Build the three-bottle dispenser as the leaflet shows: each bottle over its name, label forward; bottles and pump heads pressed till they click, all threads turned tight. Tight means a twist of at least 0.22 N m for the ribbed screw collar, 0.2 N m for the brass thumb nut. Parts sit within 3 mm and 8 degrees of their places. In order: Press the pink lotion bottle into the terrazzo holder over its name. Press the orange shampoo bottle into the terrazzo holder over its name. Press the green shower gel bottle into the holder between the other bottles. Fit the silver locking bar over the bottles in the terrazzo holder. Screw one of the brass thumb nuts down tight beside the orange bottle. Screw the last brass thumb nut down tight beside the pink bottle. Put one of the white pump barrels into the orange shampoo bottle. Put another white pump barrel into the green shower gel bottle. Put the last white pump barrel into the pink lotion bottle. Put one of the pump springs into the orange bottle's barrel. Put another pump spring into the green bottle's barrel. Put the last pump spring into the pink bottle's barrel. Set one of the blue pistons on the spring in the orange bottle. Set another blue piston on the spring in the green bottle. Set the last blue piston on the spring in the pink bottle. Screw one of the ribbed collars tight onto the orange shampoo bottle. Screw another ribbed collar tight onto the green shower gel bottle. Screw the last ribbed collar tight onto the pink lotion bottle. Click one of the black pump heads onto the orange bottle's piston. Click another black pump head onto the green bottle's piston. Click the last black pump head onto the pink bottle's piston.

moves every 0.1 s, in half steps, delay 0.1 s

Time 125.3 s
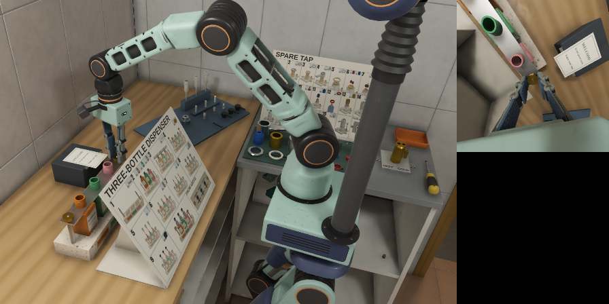C535 R432684501501600500417501556025e503575469

R498498501500506500500
R498498501500534500500
R498498501500564500500
R498498501500580500500
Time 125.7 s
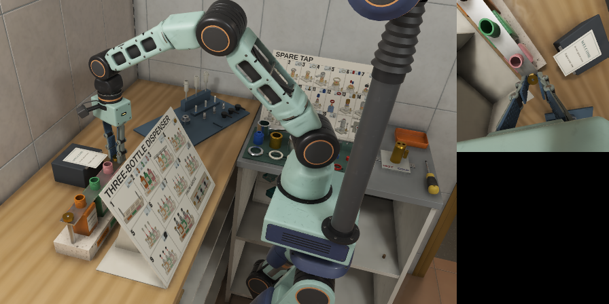C535 R432684501501600500423501564024e503575468

R498498501502584499500
R501500502502584499500
R501500502503578501500
R501500502501548502500
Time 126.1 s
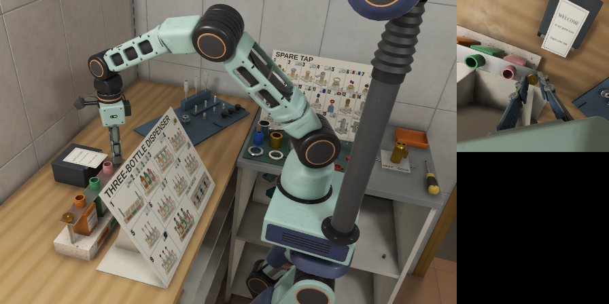C535 R432684501501600500472501596025e502576464

R498500501500518500500
hold
hold
R501500502501542502500
